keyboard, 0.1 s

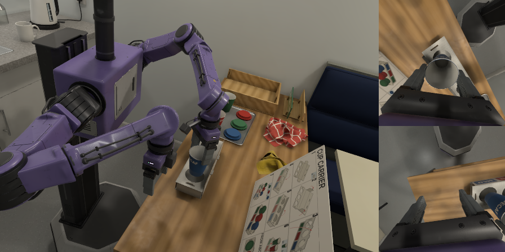R -8 576 522, 0 100 0, 34 0 94, 82. L 128 577 661, 0 100 0, -42 0 91, 73. Base. Camera 739, 9 58 81, 99 -15 0

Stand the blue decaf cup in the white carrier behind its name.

L> f14 s1 x2
